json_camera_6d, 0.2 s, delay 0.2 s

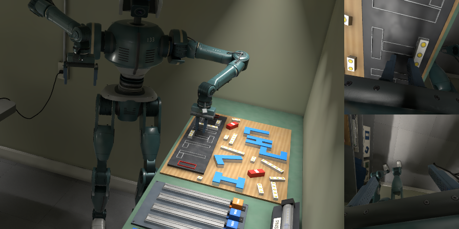R -389 -139 1837, -12 90 42, -98 -4 -20, 110. L 137 72 2085, -11 90 43, -95 -22 22, 25. Base. Camera 977, 12 -90 -42
{"right": {"position": [-0.389, -0.139, 1.837], "rotation": [0.169, 0.434, -0.885, -0.978, -0.036, -0.204], "gripper": 0.110}, "left": {"position": [0.137, 0.072, 2.085], "rotation": [-0.291, 0.381, -0.877, -0.950, -0.220, 0.220], "gripper": 0.025}, "base": [0.000, 0.000, 0.000]}

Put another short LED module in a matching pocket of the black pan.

{"right": {"position": [-0.389, -0.139, 1.837], "rotation": [0.169, 0.433, -0.885, -0.978, -0.036, -0.204], "gripper": 0.110}, "left": {"position": [0.238, 0.078, 2.104], "rotation": [-0.336, 0.370, -0.866, -0.935, -0.239, 0.260], "gripper": 0.025}, "base": [0.000, 0.000, 0.000]}
